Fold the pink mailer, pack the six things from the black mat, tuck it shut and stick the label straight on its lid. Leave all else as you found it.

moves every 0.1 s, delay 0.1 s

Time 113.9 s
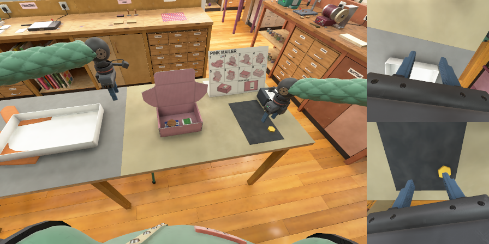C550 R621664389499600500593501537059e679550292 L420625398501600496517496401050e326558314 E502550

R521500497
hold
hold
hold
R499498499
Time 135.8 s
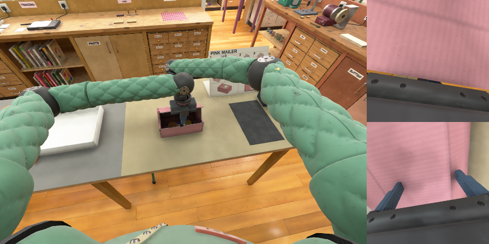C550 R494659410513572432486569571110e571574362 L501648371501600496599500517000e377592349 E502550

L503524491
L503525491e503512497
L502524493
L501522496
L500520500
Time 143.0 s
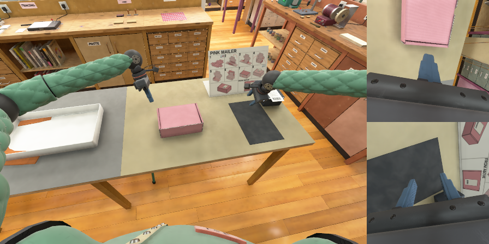C550 R602656421494591542489458590050e670551305 L459642405530589467506464407000e351585335 E502550

R572499510512502502500
R572498510512501501500
R570497509511502501500e510507481
R564497508510502501500
R548496506507501501500
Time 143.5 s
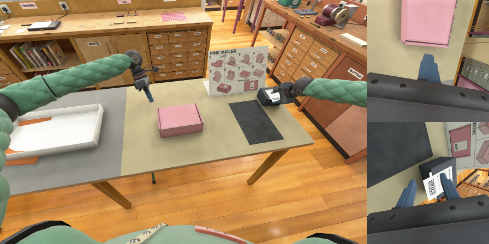C550 R639657426494580559493441580050e680555287 L459643406530589467506464407000e351586336 E502550

R532497504505501500500
R513497502
hold
hold
hold
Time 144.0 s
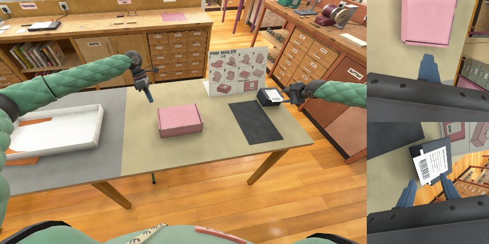C550 R651657428494577564494436576050e682556282 L459643406530589467506464407000e351586335 E502550

hold
hold
R498498498
R496498498
hold
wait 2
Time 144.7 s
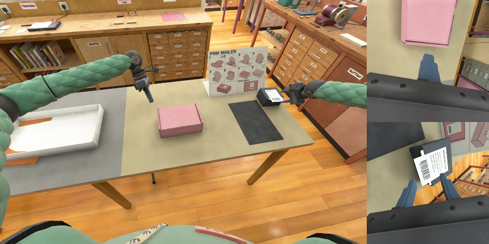C550 R650657428494577564494436577050e682556282 L459643406530589467506464407000e351586335 E502550

R497506506
R496515513500499500500
R495522518
R496523519e481510534
R496520517
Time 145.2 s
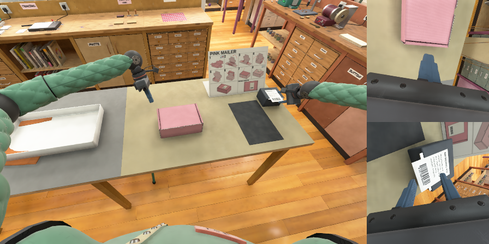C550 R650663433493577564493436577050e679558289 L459643406530589467506464407000e351586336 E502550

R497513513
R498502504
R498492498501500500490
R499486495
R499486495
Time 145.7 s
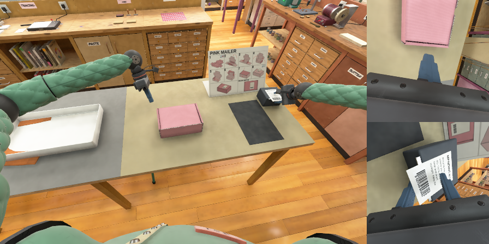C550 R649668438493577564493436576046e676560294 L459643405530589467506464407000e351585335 E502550

R499491497500500500460
hold
hold
hold
hold
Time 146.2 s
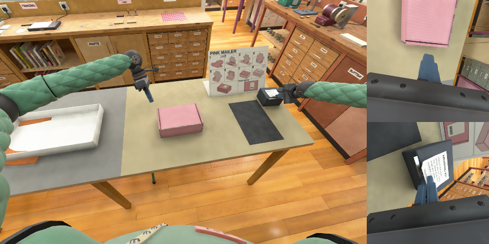C550 R649665437493576564493436576000e677559293 L459643406530589467506463407000e351585335 E502550

hold
hold
R498493499
R498486501
R498480506
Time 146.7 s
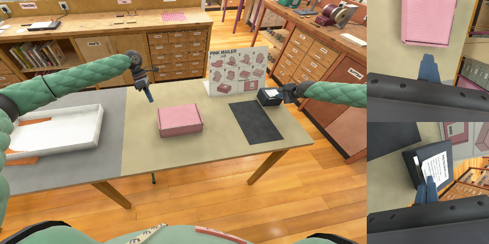C550 R649664437493576564494435576000e677559293 L459643405530589467506464407000e351585335 E502550

R498477510
R497476513e490492518
R496474514e490492518
R496472515
R497472512
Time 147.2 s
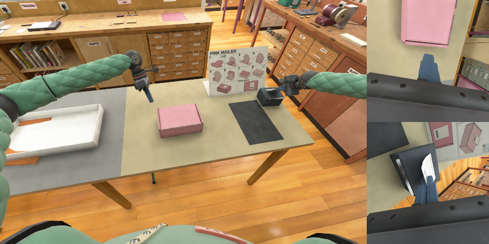C550 R649653443493576564493435576000e676554295 L459643406530589467506464407000e351585335 E502550

R498469509
R499470505
R499480501
R498492499
hold
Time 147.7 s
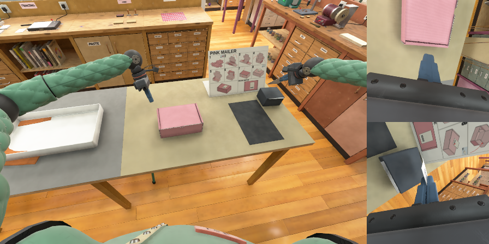C550 R648640448493576564493436576000e676550296 L459643405530589467506464407000e351585335 E502550

hold
R490495497
R478491493e495497510
R459486487e494492510
R444483483500499499500
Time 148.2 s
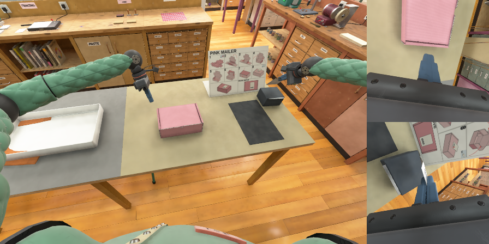C550 R644639447493576564493436576000e676549295 L459643405530589467506463407000e351585335 E502550

R434483480
R431482480500499500500
R430483480e489498518
R431485480499498500500e486496522
R430486480e483497526
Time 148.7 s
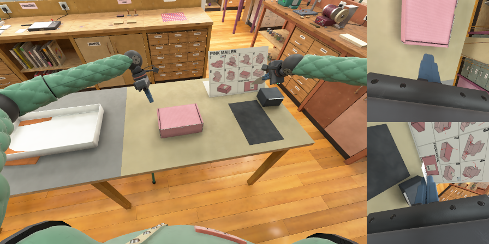C550 R612632439493576564492435576000e675547298 L459643406530589467506464407000e351586335 E502550

R431489479e481500528
R431490479500499501500e480501529
R429493479500498501500e475502533
R428495479500498500500e472503536 Le505500505
R428498479e468505539
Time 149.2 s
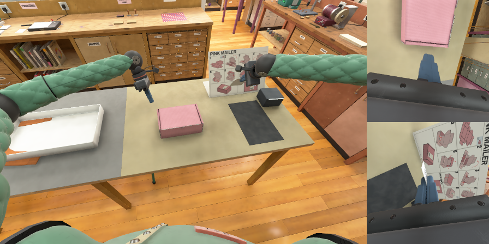C550 R577627429491577564491436576000e668545309 L460643406530589467506464407000e351585335 E502550

R429499480500499500500e465505540
R429505478500498500500e461510541
R431506479e459512540
R432507479e457511540
R432510480500499500500e453514539
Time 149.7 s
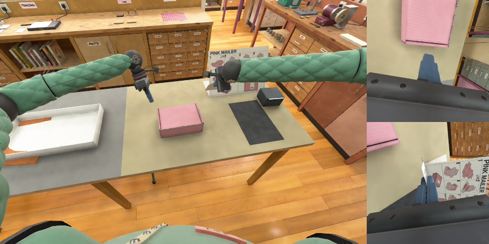C550 R540628419490577563488436576000e652548327 L460643405530589467506464407000e351584335 E502550

R433512480500498500500e450516537 Le507503505
R435515480e448519535
R440513482e449518531
R454511485500499500500e461517522
R471506490e473511514
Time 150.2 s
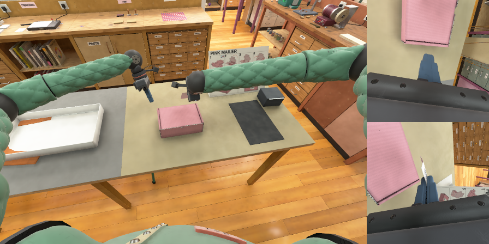C550 R505635410489577563487436576000e629555345 L460643405530589467506463407000e352584335 E502550

R488502494
hold
hold
hold
hold
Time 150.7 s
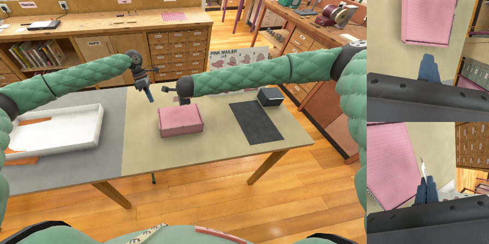C550 R498637408488577563486436575000e622557349 L460643405530589467506464407000e352584335 E502550

hold
R502499500
hold
hold
hold
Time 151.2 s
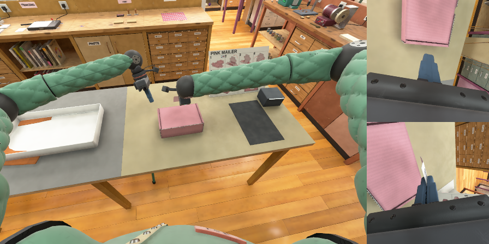C550 R498637408488577563486436576000e623557348 L460643405530589467506463407000e352585335 E502550

hold
R501505499
R501512498
R502516494
R503516489
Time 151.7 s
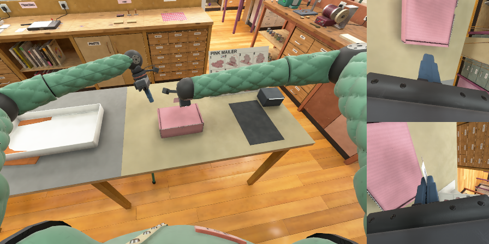C550 R498640408488577563486436576000e622559349 L460643405530589467506464407000e352585335 E502550

R505514484
R505512481e503509498
R505513480
R504514481
R504516482
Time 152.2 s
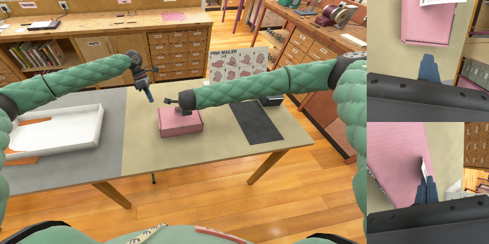C550 R500648400488577563486436575000e624564347 L460643405530589467506464407000e352585335 E502550

R504517485 L502499499
R503518487 L510502500500500502500
R503518489 L522505501500500504500
R503515492e497510500 L539511503499500508500
R502513495 L553515504498501510500
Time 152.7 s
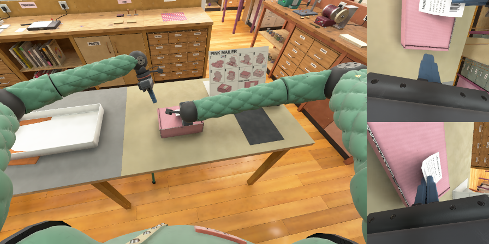C550 R501658394488577563486436576000e625571346 L466645406527590467508464407000e356585338 E502550

R501509497 L562518504498501511500
R501505497 L561518505499501512500e567507537
L552518504499500511500e563504532
R500499498 L540516502499500508500
L523517500500500505500
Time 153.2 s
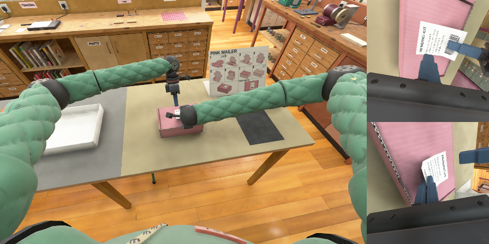C550 R500662392488577563487436576000e623574345 L493655408509593463514462408000e383588354 E502550

L511517499
L502516499500500500500
L501514499
L500508499
hold
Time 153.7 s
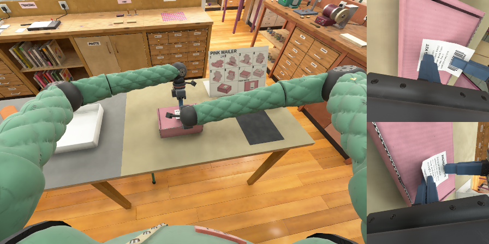C550 R501662392488577563486436576000e624574345 L499664408506593463515462409000e392592357 E502550

hold
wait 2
L499498499
L498498499
hold
hold
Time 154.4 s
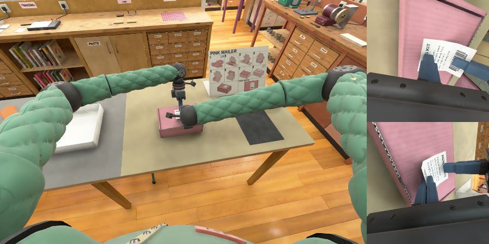C550 R500662392488577563486436576000e624574345 L498664408506593463515462408000e392593356 E502550

hold
R500498499500500500512
hold
R500498499
hold
hold
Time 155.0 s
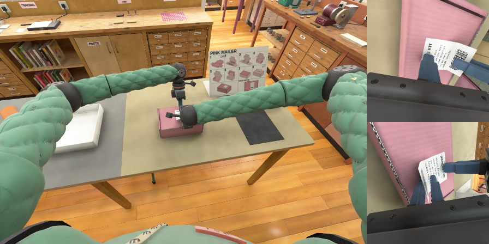C550 R500661392488577563486436576012e624574345 L498664408506593463515462409000e391593356 E502550

hold
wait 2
R501495496
R502488490
R510478484499501500500
R524469480496503500500
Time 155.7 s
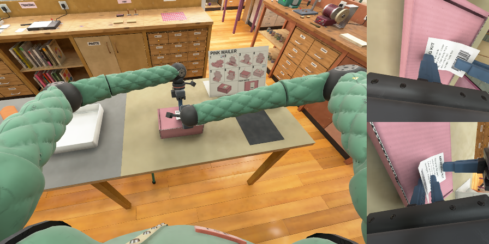C550 R501660391488577563486436576012e625573345 L498664408506593463515462409000e392593356 E502550

R539467482491506501528e535472483
R552470488487509501500e541469477
R560473494485511501500e544472471
R562475496484511501500e544476467
R561475496484511501500e541475466 L500496498
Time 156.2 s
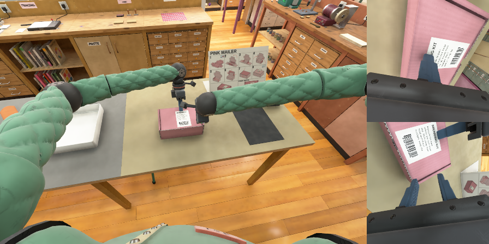C550 R522645384494586551497449586040e643560334 L498664408506593463515463408000e391593357 E502550

R559475496485511501500 L500491496
R549478496487509500500 L501488489
R535485496490506500500 L502490479
R519490498494504500500 L502496476
R507495499 L501503482e501504499
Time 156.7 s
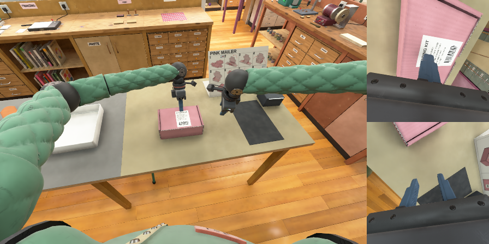C550 R548635381498595530513471595040e661550317 L498661404506593463515463408000e388592356 E502550

L500508490
L500509496
L500506498
L500502498
L500496497
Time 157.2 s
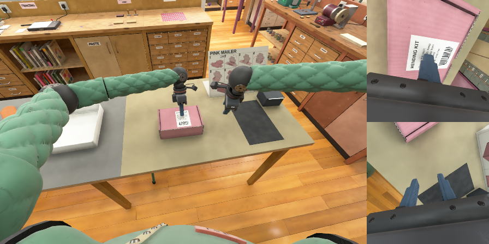C550 R550634381499596528514473595040e662549315 L499664399506593463515462409000e388594355 E502550

L499490496
L500487490
L502489479
L504495475
L503503481
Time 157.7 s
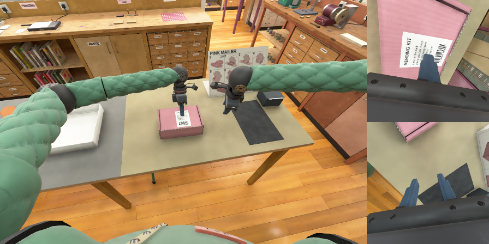C550 R550634381499596528514473595040e662549315 L500661395506593463515463408000e386593354 E502550

L501508489
L500508495
L499506498
hold
hold
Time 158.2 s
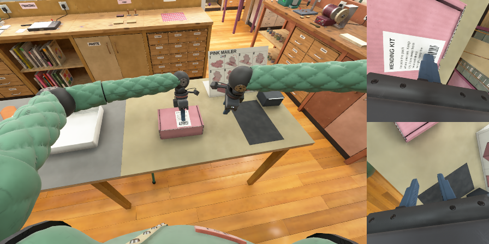C550 R550634382499596528514473595040e662549316 L501664389506593463515462409000e385596353 E502550

L499498499
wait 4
R498499499
hold
R498498499
hold
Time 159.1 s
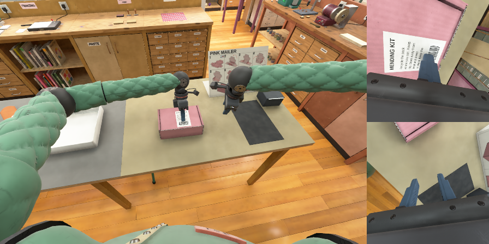C550 R550634382499596528514473595040e662549316 L501664389506593463515462409000e385596353 E502550

hold
L499488499e504494504
L496476499501499500500e500488505
L484462498503497501500e486482500
L469455495505495502540e471478493
L452458493508492503500e457476484
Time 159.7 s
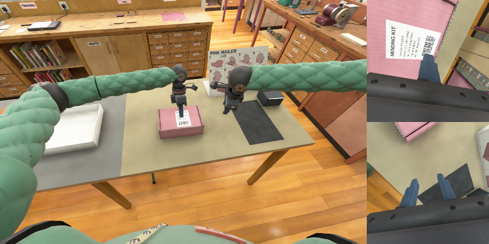C550 R550634381499596528514473595040e662549316 L496653389506594466518465408000e381591353 E502550

L440469490510489504500e448478475
L434476489511487505500e446480469
L434476489512487505500e447480465
L436477490511488505500e451481463
L438478490510489505500e456481463
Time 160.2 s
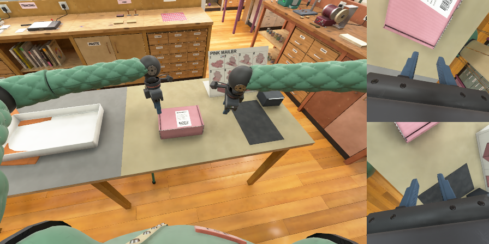C550 R550633382499596528514473595040e663549316 L466638385504599486538486409040e354578340 E502550

L453483492508492504500
L469488494505494503500
L487493497502497501500
L496497499
hold
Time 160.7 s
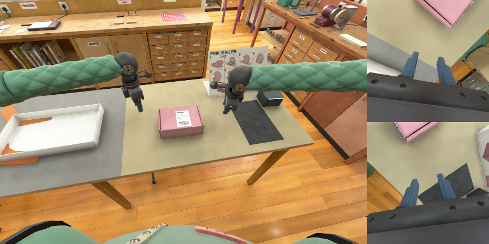C550 R550633382499596528514473595040e663549317 L448632383501600497549497413040e337571325 E502550

hold
hold
hold
hold
L501498498
hold
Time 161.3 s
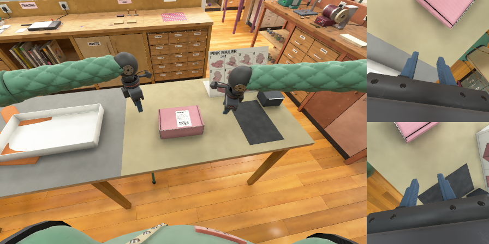C550 R550633382499596528514473595040e663549316 L448632383501600497549497413040e336571325 E502550

hold
hold
L509502502499502499460
L520506506497504498500
L537513513494508497500
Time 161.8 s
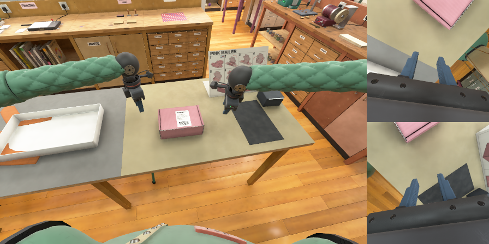C550 R550633382499596528514473595040e663549317 L451633384502600495547495412040e337571326 E502550

L550519518491511496500
L557523519489513495500e553521543
L559524520489513495500e560521543
L560522520489513495500e564521541
L559521519489513496500e567522537
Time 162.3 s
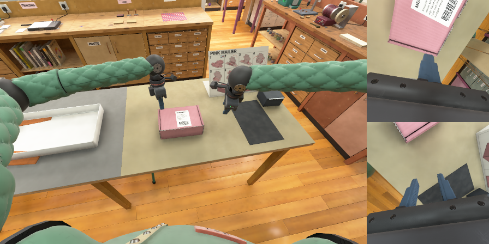C550 R550634382499596528514473595040e662549316 L477644393506597477528476407000e359580343 E502550

L554522518491511497500e566520532
L545522515493509498500
L528521509
L513519504499502499500
L501517500
